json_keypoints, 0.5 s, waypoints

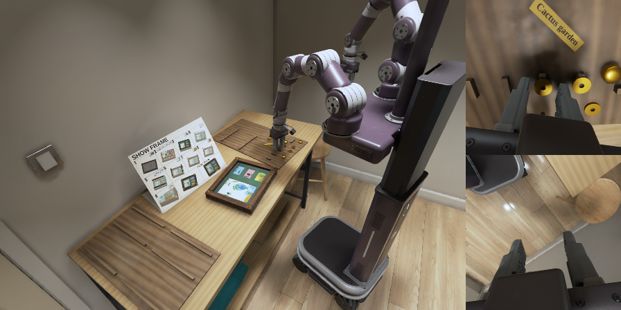R 314 -269 317, 1 0 -100, 98 -18 1, 50. L 444 93 39, 0 0 -100, -11 -99 0, 36. Base. Camera -336 969 870, 65 -46 -60, -63 -77 -9
{"right": {"points": [313.3, -269.3, 436.8, 279.6, -262.6, 316.6, 348.9, -275.2, 317.1]}, "left": {"points": [443.0, 93.4, 158.7, 440.5, 65.3, 38.7, 446.7, 121.1, 38.6]}, "base": [0.0, 0.0, 0.000]}

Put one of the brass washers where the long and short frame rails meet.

{"right": {"points": [313.3, -269.3, 436.7, 279.6, -262.7, 316.5, 348.9, -275.2, 317.0]}, "left": {"points": [442.3, 93.3, 150.1, 440.1, 65.3, 30.1, 446.4, 121.0, 30.1]}}
